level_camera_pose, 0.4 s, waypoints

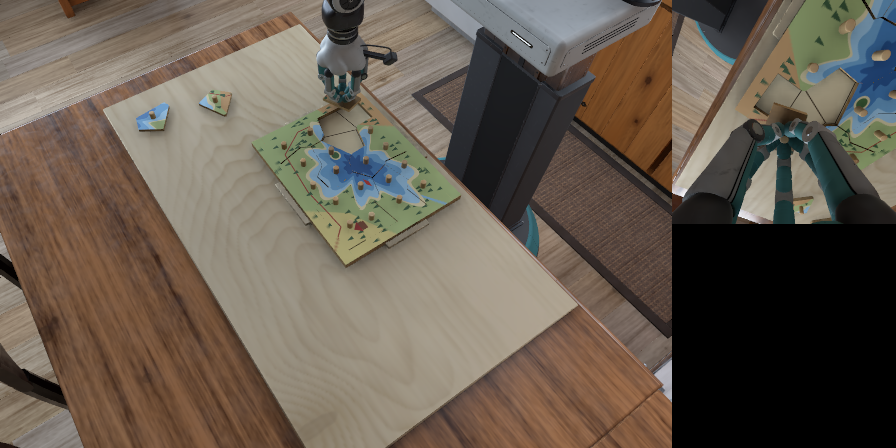R 4 820 852, 0 100 0, -95 0 -31, 8, tips 0 -11 147, 11 -3 147, 7 10 146, -7 10 147, -11 -4 147. Base. Camera 907, -1 85 53, 100 1 0
R501705463500600500405500469008t500500500i500500500m500500500r500500500l500500500 B500500500

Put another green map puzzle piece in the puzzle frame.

R507712462500600500400500499000t500506497i489504493m494492495r507491494l509504495
